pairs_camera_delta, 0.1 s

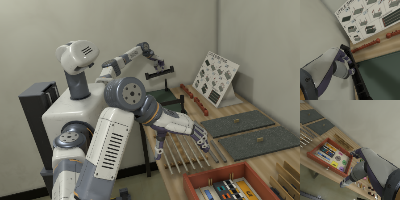R 75 126 629, 17 88 45, 96 -25 14, 96, tips 15 -12 123, 21 106 124, 4 106 125, -13 107 122, -28 104 102. L 72 -209 1793, 12 90 42, -88 29 -37, 8, tips 15 -31 124, 15 -63 125, 7 -45 63, -10 -43 56, -22 -42 51. Base. Camera 1572, -11 -90 -42

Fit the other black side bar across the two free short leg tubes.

R: position x=-1 y=+0 z=+0 rotation rx=+0.0 ry=+0.0 rz=-0.1 | L: position x=-42 y=+5 z=+31 rotation rx=+7.5 ry=+6.4 rz=+5.0 grip=-8 thumb thumb_x=+1 thumb_y=-10 thumb_z=-3 index index_x=+1 index_y=+10 index_z=-3 middle middle_x=+0 middle_y=+0 middle_z=+0 ring ring_x=+0 ring_y=+0 ring_z=+0 little little_x=+1 little_y=+0 little_z=+0 | base forward=+0 left=+0 turn_left=+0.0
